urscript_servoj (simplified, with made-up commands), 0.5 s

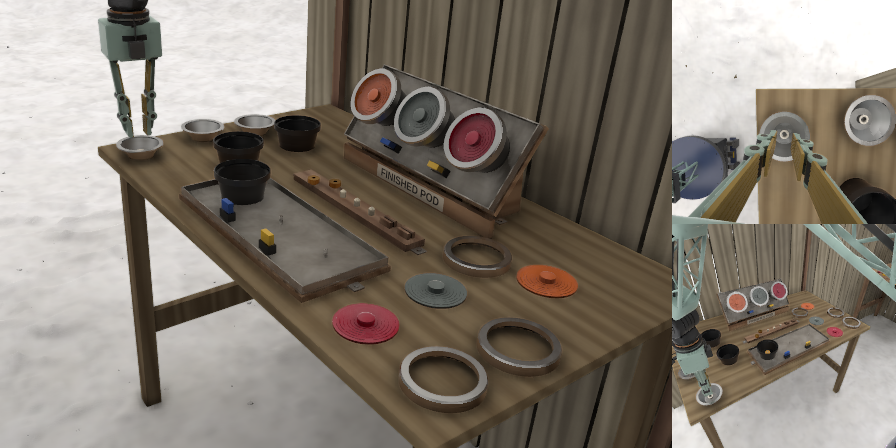R joints -32 55 101 -1 25 131, 702 416 78, 0 -1 -100, 99 -14 0, 29. Torso joints 259. Base. Camera 106 -1147 679, 54 70 -46, 81 -59 5
servoj([-0.5573, 0.9545, 1.7584, -0.0175, 0.4349, 2.2855])
rq_move(213)
set_torso([0.259])
set_base([0.000, 0.000, 0.0000])

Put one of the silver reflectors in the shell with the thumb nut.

servoj([-0.5528, 0.9762, 1.7577, -0.0035, 0.4070, 2.2716])
set_base([0.000, 0.000, 0.0001])
